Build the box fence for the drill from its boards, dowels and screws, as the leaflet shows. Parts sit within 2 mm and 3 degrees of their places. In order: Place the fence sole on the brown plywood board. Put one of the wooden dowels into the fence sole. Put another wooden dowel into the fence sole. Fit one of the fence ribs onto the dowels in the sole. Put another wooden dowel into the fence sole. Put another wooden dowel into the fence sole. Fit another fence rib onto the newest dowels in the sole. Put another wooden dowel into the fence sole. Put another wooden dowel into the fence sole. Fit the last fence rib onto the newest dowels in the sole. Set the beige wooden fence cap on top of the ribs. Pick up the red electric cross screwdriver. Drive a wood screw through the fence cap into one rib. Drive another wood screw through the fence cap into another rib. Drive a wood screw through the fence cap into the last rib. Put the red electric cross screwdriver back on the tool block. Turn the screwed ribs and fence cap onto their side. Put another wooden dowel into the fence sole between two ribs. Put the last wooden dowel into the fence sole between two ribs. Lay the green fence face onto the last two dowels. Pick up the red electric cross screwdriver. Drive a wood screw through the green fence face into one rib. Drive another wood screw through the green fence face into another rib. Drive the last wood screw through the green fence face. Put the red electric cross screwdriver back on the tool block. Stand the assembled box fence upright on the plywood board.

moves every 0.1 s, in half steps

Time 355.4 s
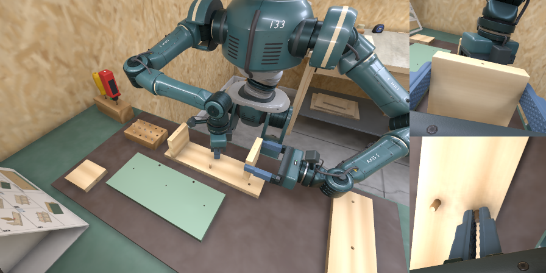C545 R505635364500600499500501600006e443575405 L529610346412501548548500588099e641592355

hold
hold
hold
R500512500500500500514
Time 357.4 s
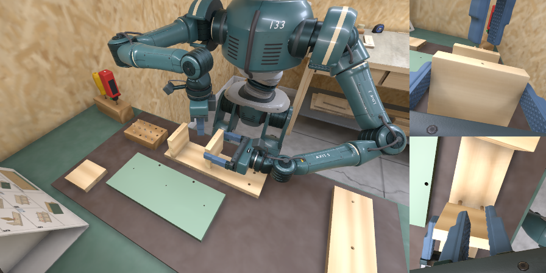C545 R492605365501600500501500600020e433560411 L501614361412501548548500588099e622604351

hold
hold
hold
hold
L501500499
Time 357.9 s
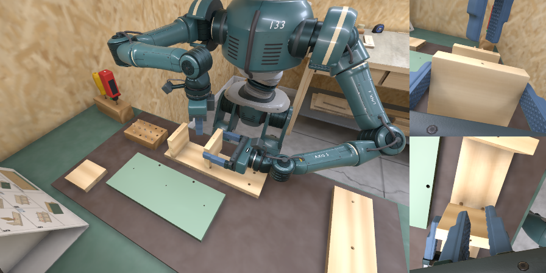C545 R491604365500600500502500600020e433559411 L500614362412501548548500588099e622604351

hold
L500500497
hold
L500500500
hold
R501500499500500500494
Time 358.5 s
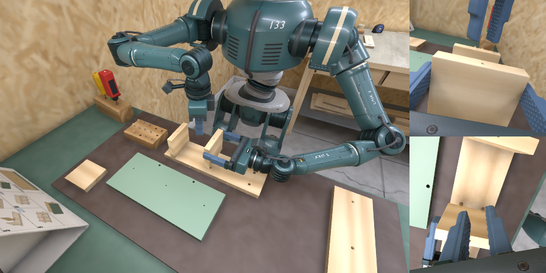C545 R491604365500600500502500600020e433559411 L500614361412501548548500588099e622604351

R506500497
R511502495 L500502500
R522504488 L499506499503500500500
R533506482 L499508499503502500500
